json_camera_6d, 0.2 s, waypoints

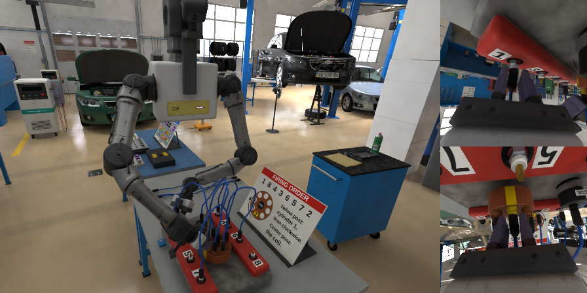R -57 380 918, 48 58 65, -61 -31 73, 23. L -203 341 1086, -34 91 -24, 87 21 -45, 23. Base. Camera 849, 4 -93 -37
{"right": {"position": [-0.057, 0.380, 0.918], "rotation": [-0.627, 0.751, -0.206, -0.612, -0.311, 0.728], "gripper": 0.023}, "left": {"position": [-0.203, 0.341, 1.086], "rotation": [0.356, 0.365, 0.860, 0.869, 0.210, -0.449], "gripper": 0.023}, "base": [0.000, 0.000, 0.000]}

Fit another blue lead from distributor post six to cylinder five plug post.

{"right": {"position": [-0.089, 0.330, 0.890], "rotation": [-0.633, 0.746, -0.209, -0.610, -0.313, 0.728], "gripper": 0.023}, "left": {"position": [-0.188, 0.296, 1.092], "rotation": [0.362, 0.369, 0.856, 0.865, 0.210, -0.456], "gripper": 0.023}, "base": [0.000, 0.000, -0.001]}
